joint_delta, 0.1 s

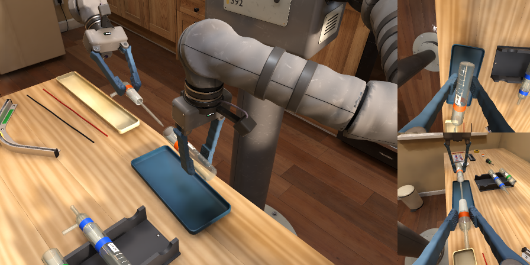R joints 14 82 -34 136 -81 36 -64, 375 -166 165, 25 81 -53, 97 -22 12, 24. L joints 72 37 -75 116 -139 117 -66, 440 104 128, -2 -9 -100, 97 -23 0, 25. Camera 832 424 605, -61 -49 -62, -64 77 1

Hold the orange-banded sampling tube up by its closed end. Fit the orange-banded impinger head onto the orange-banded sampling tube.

R509487495501474507521476 L500500500499501500499476
